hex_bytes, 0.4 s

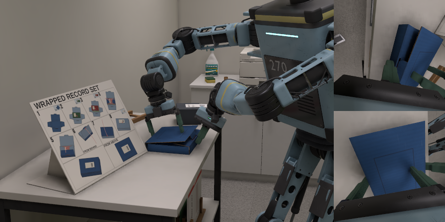R -6 521 1729, 27 96 -7, 92 -28 -27, 110. L 114 538 1674, -43 90 11, -86 -44 25, 0. Base. Camera 564, 0 24 97, 100 1 0

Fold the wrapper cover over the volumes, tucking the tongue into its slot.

7FA80381285F7FA804000800800800800800800FFF800800800
